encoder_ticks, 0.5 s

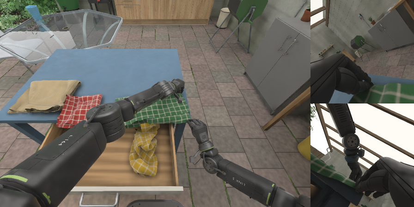R joints 7 44 -55 92 -116 -51 152, 487 -167 794, 88 32 -34, 32 11 94, 0, tips 11 37 105, 17 42 105, 4 39 105, -10 38 102, -24 40 92. L joints 64 -8 -82 36 39 -16 29, 680 -144 818, 33 -24 -91, -73 55 -41, 0, tips 12 -33 105, 21 -40 105, 3 -41 106, -10 -39 102, -23 -40 92. Torso joints 697. Base. Head 0 50. Camera 130 -2 1363, 64 0 -77, 0 -100 0
2129,2546,1419,3092,728,1467,3783,0,11,37,105,17,42,105,4,39,105,-10,38,102,-24,40,92,2771,1960,1114,2453,2490,1867,2381,0,12,-33,105,21,-40,105,3,-41,106,-10,-39,102,-23,-40,92,697,0,0,2048,2048,2616

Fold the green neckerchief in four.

2131,2545,1419,3092,728,1468,3783,0,14,57,98,16,33,101,4,35,103,-10,38,102,-24,40,92,2785,1972,1104,2498,2522,1795,2372,0,14,-50,98,17,-31,101,4,-35,103,-10,-38,102,-23,-40,92,697,0,0,2048,2046,2616
